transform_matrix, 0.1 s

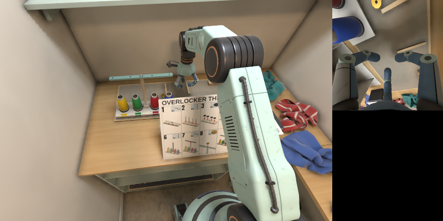R 627 25 115, -7 -1 -100, 57 -82 -3, 36, tips 0 -27 133, 22 13 133, -22 13 133. Base. Camera 42 201 707, 58 -7 -81, -12 -99 0
matrix: 0.817 0.574 -0.065 0.627 0.574 -0.819 -0.014 0.025 -0.061 -0.026 -0.998 0.115; gripper: 0.036; thumb: 0.000 -0.027 0.133; index: 0.022 0.013 0.133; middle: -0.022 0.013 0.133
base: 0.000 0.000 0.000

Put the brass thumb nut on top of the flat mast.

matrix: 0.846 0.530 -0.057 0.634 0.530 -0.848 -0.011 0.064 -0.055 -0.021 -0.998 0.091; gripper: 0.037; thumb: 0.000 -0.026 0.133; middle: -0.023 0.013 0.133
